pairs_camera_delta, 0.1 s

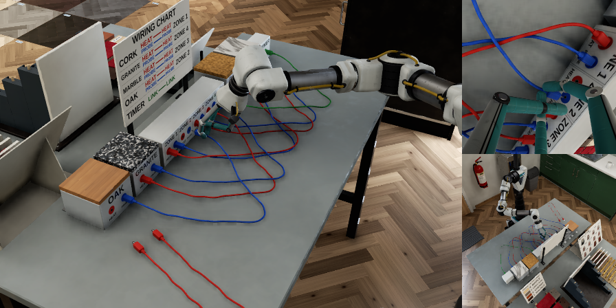R -64 -54 1500, -41 57 71, -80 -60 3, 26, tips 0 37 173, 9 8 200, -5 7 200. Base. Camera 936, 0 -78 -62

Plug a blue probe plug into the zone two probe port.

position x=-1 y=-1 z=+3 rotation rx=+0.4 ry=-2.2 rz=-1.2 grip=+1 thumb thumb_x=+0 thumb_y=+0 thumb_z=-1 index index_x=-16 index_y=-2 index_z=-5 middle middle_x=+16 middle_y=-2 middle_z=-6 | base forward=+0 left=+0 turn_left=+0.0
